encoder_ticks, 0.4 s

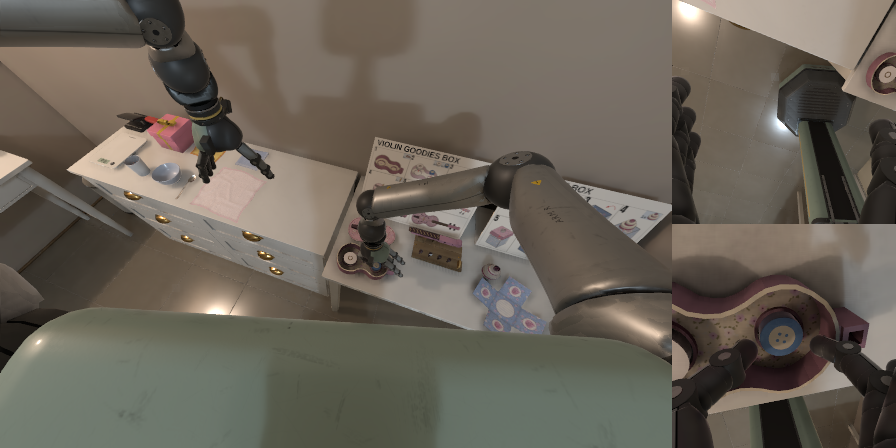R joints 75 14 -120 91 -69 -14 -87, 416 -122 42, -5 -20 -98, -24 -95 21, 39, tips 0 -29 144, 23 87 141, 0 27 146, -23 87 141. L joints 130 44 -126 113 -74 23 -117, 494 264 393, 0 0 -100, 0 -100 0, 126, tips 0 76 145, 23 -74 147, 0 -74 147, -23 -74 147. Torso joints 867. Base. Camera 123 5 797, 51 3 -86, 6 -100 0
2907,2211,688,3083,1260,1886,1062,39,0,-29,144,23,87,141,0,27,146,-23,87,141,3529,2553,613,3329,1208,2310,712,126,0,76,145,23,-74,147,0,-74,147,-23,-74,147,867,0,0,2048

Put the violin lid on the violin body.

2950,2221,717,3115,1224,1918,1075,40,0,-30,144,23,101,131,0,28,146,-23,101,131,3529,2553,613,3328,1209,2310,711,126,0,76,145,23,-74,147,0,-74,147,-23,-74,147,867,0,0,2048
